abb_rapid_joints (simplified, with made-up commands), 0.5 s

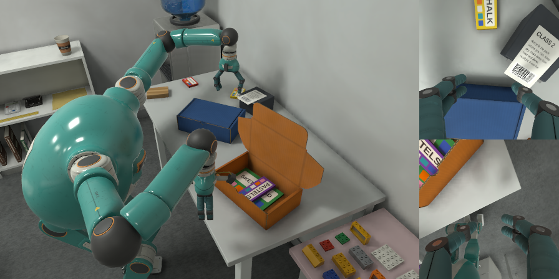R joints 130 94 -75 128 -67 94 -27, 403 -252 121, 0 0 -100, 1 -100 0, 42, tips 0 -30 146, 12 29 147, -12 29 146. L joints 120 102 -74 98 -74 99 2, 487 426 124, -1 0 -100, 92 -40 -1, 79, tips 0 49 145, 12 -48 147, -12 -48 147. Torso joints 304. Base. Camera 456 -877 855, -4 79 -62, 100 2 -4
T_ROB_R: MoveAbsJ [130.2,94.1,-75.2,127.7,-66.9,94.0,-26.5], v10, fine, tool0;
T_ROB_R: g_MoveTo 42.0;
T_ROB_R: Set_thumb [0.0,-30.0,145.8];
T_ROB_R: Set_index [11.5,29.2,146.6];
T_ROB_R: Set_middle [-11.5,29.0,146.1];
T_ROB_L: MoveAbsJ [119.8,101.7,-74.2,98.1,-74.2,98.6,2.2], v10, fine, tool0;
T_ROB_L: g_MoveTo 79.3;
T_ROB_L: Set_thumb [0.0,48.7,145.4];
T_ROB_L: Set_index [11.5,-47.6,146.8];
T_ROB_L: Set_middle [-11.5,-47.9,146.6];
Set_torso [303.8];
Set_base [0.0,0.0,0.0];

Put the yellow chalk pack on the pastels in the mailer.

T_ROB_R: g_MoveTo 41.7;
T_ROB_R: Set_thumb [0.0,-29.9,145.1];
T_ROB_R: Set_index [11.5,29.1,146.3];
T_ROB_R: Set_middle [-11.5,28.9,146.1];
T_ROB_L: MoveAbsJ [119.3,97.8,-78.0,68.5,-79.5,99.9,-19.0], v300, fine, tool0;
T_ROB_L: g_MoveTo 79.4;
T_ROB_L: Set_thumb [0.0,48.1,145.3];
T_ROB_L: Set_index [11.5,-47.9,146.8];
T_ROB_L: Set_middle [-11.5,-48.3,146.5];
Set_base [0.0,0.3,0.0];
